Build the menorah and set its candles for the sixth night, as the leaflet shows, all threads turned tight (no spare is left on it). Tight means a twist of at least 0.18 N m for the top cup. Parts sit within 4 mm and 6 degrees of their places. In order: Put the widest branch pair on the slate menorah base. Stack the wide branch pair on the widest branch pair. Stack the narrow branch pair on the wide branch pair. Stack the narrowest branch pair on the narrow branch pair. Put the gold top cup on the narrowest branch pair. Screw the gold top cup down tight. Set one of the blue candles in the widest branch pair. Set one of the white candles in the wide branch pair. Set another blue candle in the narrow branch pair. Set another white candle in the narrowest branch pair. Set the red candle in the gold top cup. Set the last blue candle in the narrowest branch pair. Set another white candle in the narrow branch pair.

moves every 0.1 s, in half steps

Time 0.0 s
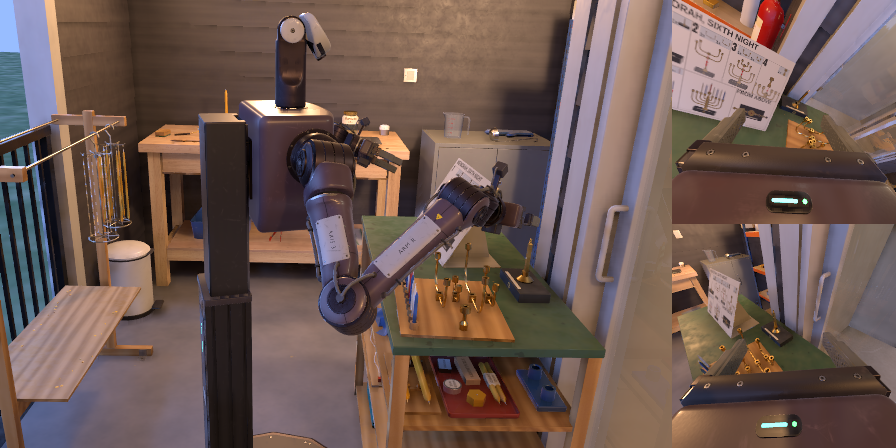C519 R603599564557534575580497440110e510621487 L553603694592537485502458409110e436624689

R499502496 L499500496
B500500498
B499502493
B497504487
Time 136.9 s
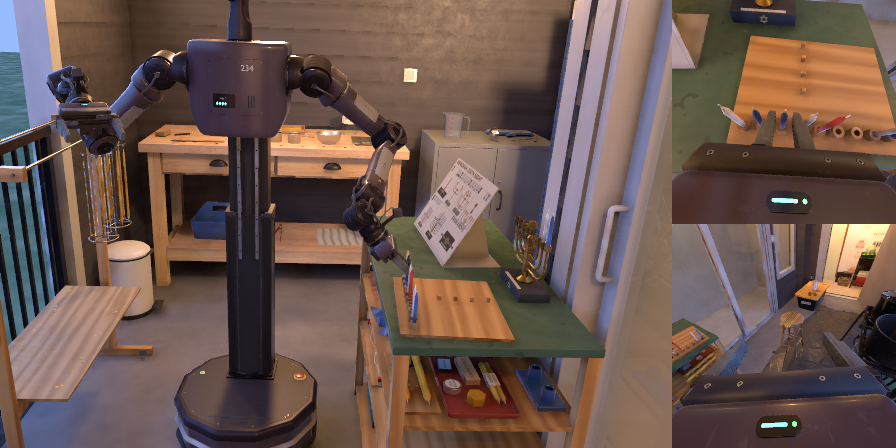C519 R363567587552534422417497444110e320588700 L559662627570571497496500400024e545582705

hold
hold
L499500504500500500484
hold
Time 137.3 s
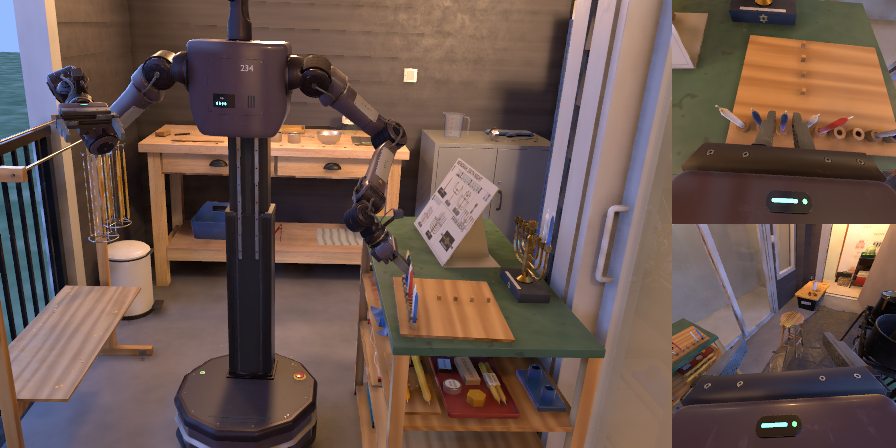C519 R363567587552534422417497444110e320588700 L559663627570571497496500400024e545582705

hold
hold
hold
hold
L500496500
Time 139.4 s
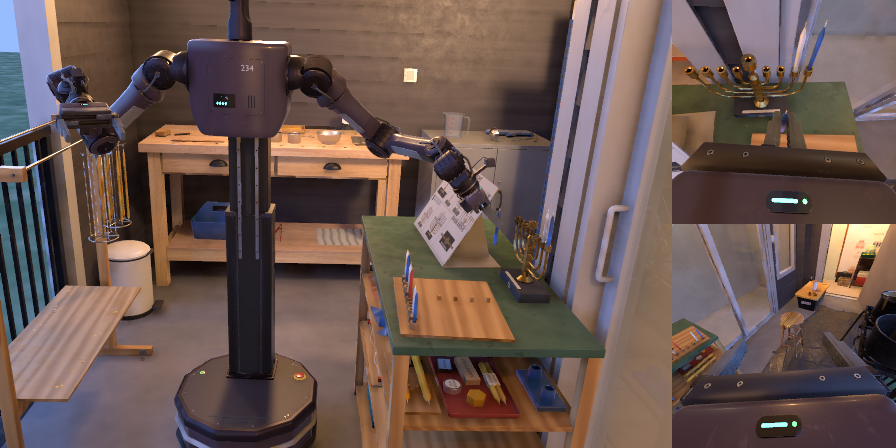C519 R364567587552534422417497444110e320588700 L620624627570571494490501400008e541585710

L592456503
L592456503499502499500
L589458503e530470460
L581466503500502500500e528470460
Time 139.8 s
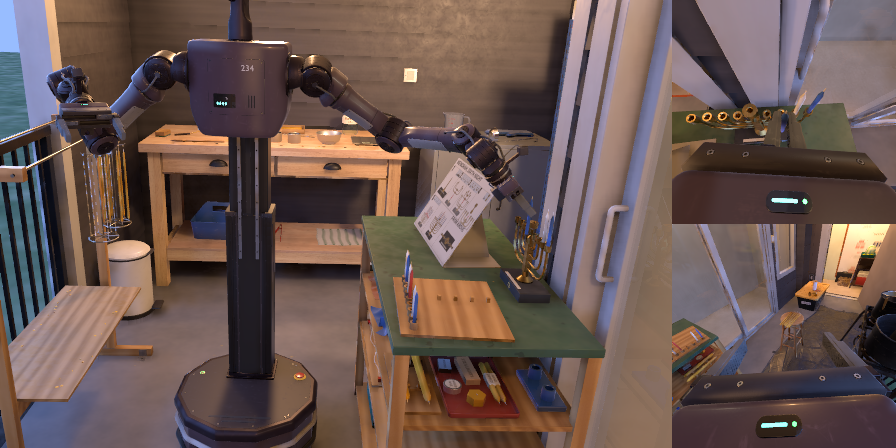C519 R364567588552534422417497444110e320588700 L638616627570571492489500401008e548579702

L559484502
L537500502
L514508503
L500506503
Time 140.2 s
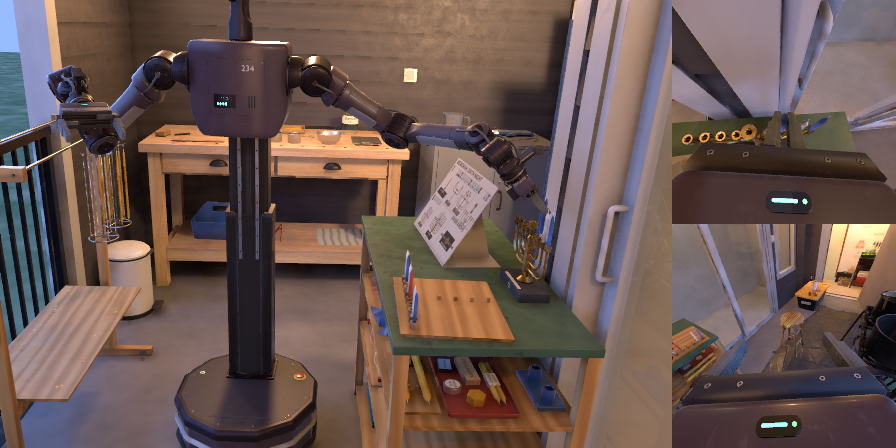C519 R364566587552534422417497444110e320588700 L648616627570571492488501401008e551575698

L497506503
L497502503
L497500503
hold
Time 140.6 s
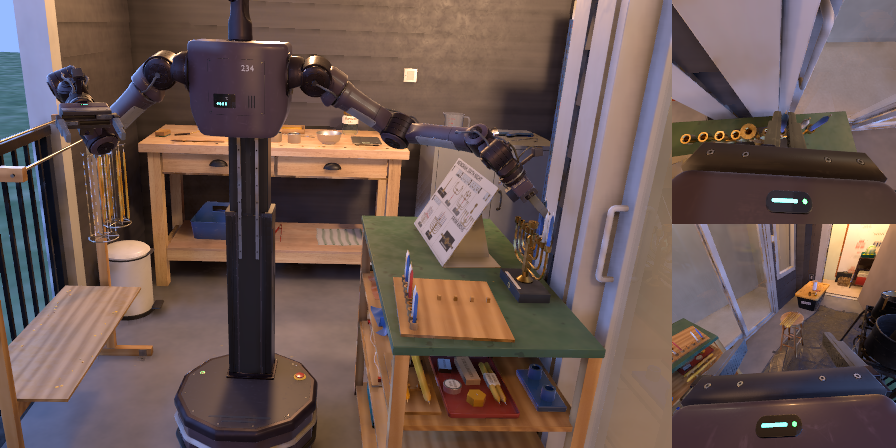C519 R364567587552534422417497444110e320588700 L648617627570571492488500401008e551575698

hold
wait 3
L494496503
hold
L497496503
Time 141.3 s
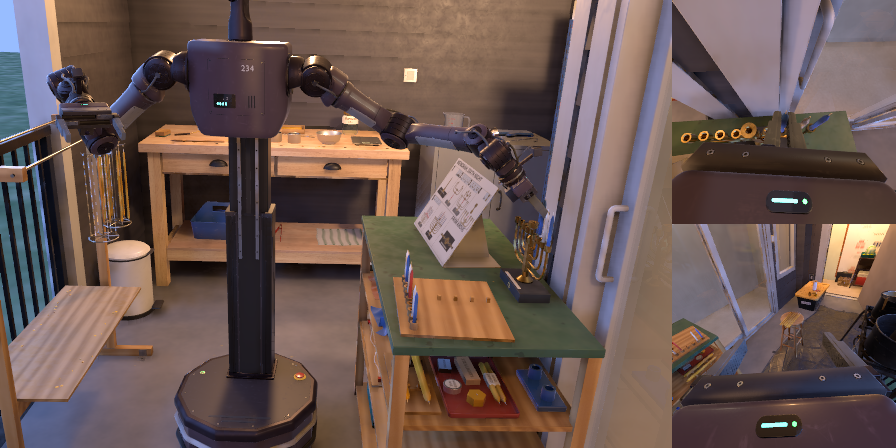C519 R364566587552534422417497444110e320588700 L647616627570571492488501401008e551575698

hold
hold
L499500501499500499500
L499504501
L499512501499500499500
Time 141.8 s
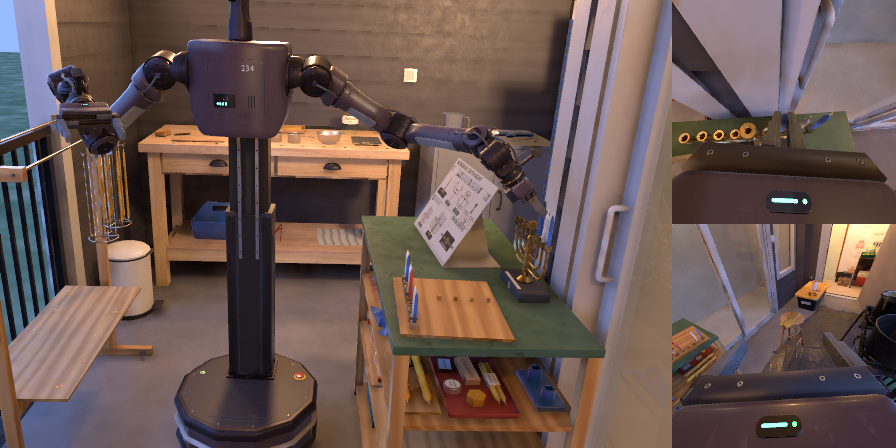C519 R364566587552534422417497444110e320588700 L648617627570571492488500401008e551575698

L499516501
L497520503
L497518503
L499510504
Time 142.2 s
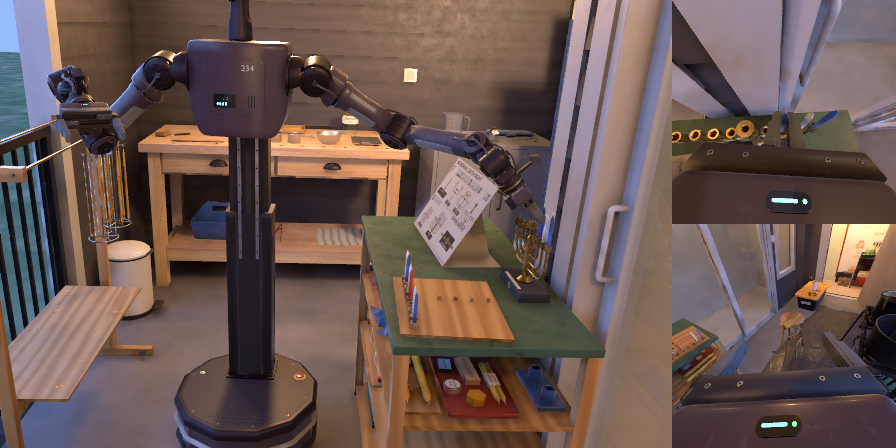C519 R364566587552534422417497444110e320588700 L648622627570570492488500401008e551575698

hold
L497498503
hold
hold
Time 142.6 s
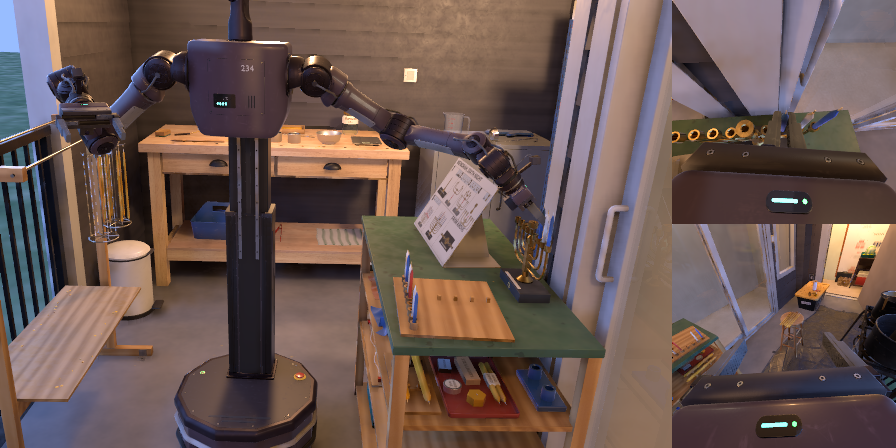C519 R364566587552534422417497444110e320588700 L648622627570570491488500401008e550575698

hold
hold
hold
hold
